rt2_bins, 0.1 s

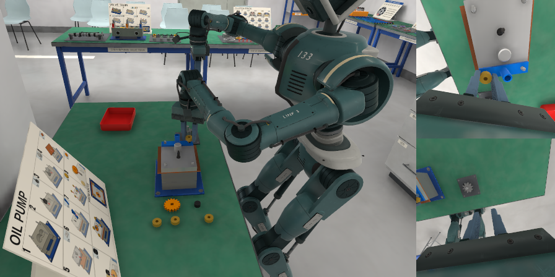R 392 -277 260, -1 0 -100, 0 -100 0, 26. L 447 -10 124, 1 0 -100, 92 -39 1, 25. Base. Camera 526 830 638, -15 -84 -52, -99 14 4

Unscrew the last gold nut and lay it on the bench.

0 128 128 128 128 128 128 196 128 128 129 128 128 128 255 128 128 128
